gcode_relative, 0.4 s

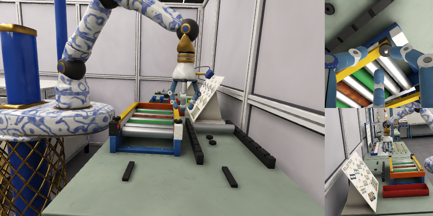R 536 -161 165, 1 0 -100, -91 -41 -1, 40, tips 0 -28 147, 24 14 147, -24 14 147. Base. Camera 486 -837 286, -3 98 -19, 100 4 4

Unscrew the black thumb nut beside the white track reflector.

G91 G1 X-11.3 Y-6.9 Z-19.2 A-0.2 B0.0 C-15.8 S39.7
